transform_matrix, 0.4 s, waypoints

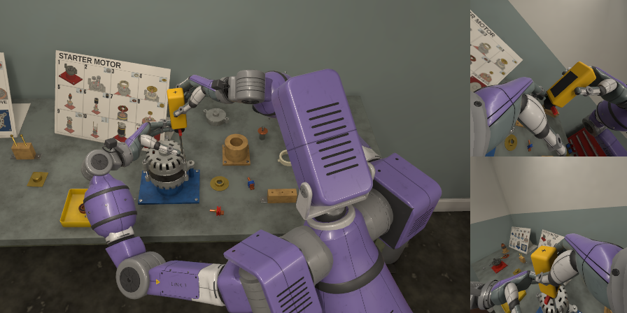R 568 88 391, 26 66 -71, 96 -25 13, 34, tips 25 28 127, 20 79 127, 3 75 128, -13 70 123. L 550 112 312, -52 -84 -14, -85 53 0, 96, tips 15 12 123, 21 -104 125, 4 -107 125, -13 -107 122. Base. Camera -218 508 1151, 54 -42 -73, -60 -80 2
right matrix: 0.092 0.961 0.262 0.568 0.712 -0.248 0.657 0.088 0.696 0.126 -0.707 0.391; gripper: 0.034; thumb: 0.025 0.028 0.127; index: 0.020 0.079 0.127; middle: 0.003 0.075 0.128; ring: -0.013 0.070 0.123
left matrix: -0.072 -0.851 -0.520 0.550 -0.122 0.525 -0.842 0.112 0.990 0.003 -0.141 0.312; gripper: 0.096; thumb: 0.015 0.012 0.123; index: 0.021 -0.104 0.125; middle: 0.004 -0.107 0.125; ring: -0.013 -0.107 0.122
base: 0.000 0.000 0.000

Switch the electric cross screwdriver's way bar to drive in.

right matrix: 0.089 0.960 0.267 0.568 0.714 -0.248 0.655 0.087 0.695 0.132 -0.707 0.392; gripper: 0.019; thumb: 0.019 0.067 0.111; index: 0.021 0.062 0.124; middle: 0.004 0.062 0.124; ring: -0.012 0.061 0.121
left matrix: -0.072 -0.854 -0.515 0.589 -0.131 0.520 -0.844 0.132 0.989 0.006 -0.149 0.310; thumb: 0.015 0.013 0.123; index: 0.021 -0.105 0.124; middle: 0.004 -0.106 0.125; ring: -0.013 -0.107 0.121
